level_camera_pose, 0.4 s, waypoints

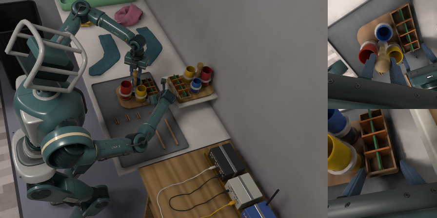R 108 1330 1134, -22 79 58, 94 0 35, 76. L -10 1193 1174, -1 100 0, 96 1 -29, 30. Base. Camera 1369, 9 78 62, 99 -11 0
R527833533478579558594500535076 L497798543499600500596501471030 B500500500

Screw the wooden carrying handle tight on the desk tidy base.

R527833533478578558594501534067 L497798543499600500596501471024
